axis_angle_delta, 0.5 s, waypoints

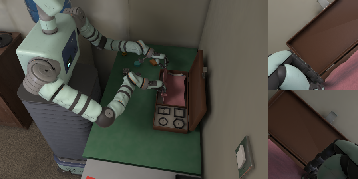R 559 36 101, 50 12 -85, 86 -3 50, 0, tips 13 26 104, 18 38 104, 4 38 105. L 567 240 100, 49 -16 -86, -87 3 -50, 0, tips 13 -27 104, 17 -37 104, 4 -34 103. Base. Camera 510 -791 1025, -9 66 -75, 99 12 -2

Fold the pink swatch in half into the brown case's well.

right position: 5.6 -0.2 -2.2; rotation: -0.03 -1.00 -0.01 5.8; thumb: 0.2 2.4 -1.0; index: -0.3 -1.6 -0.9; middle: 0.1 -0.9 -0.6
left position: 5.5 -0.1 -2.2; rotation: -0.01 -1.00 -0.01 6.1; thumb: 0.3 -2.6 -1.1; index: -0.2 1.6 -0.9; middle: 0.1 0.5 -0.3
base: 0.0 0.0 0.0
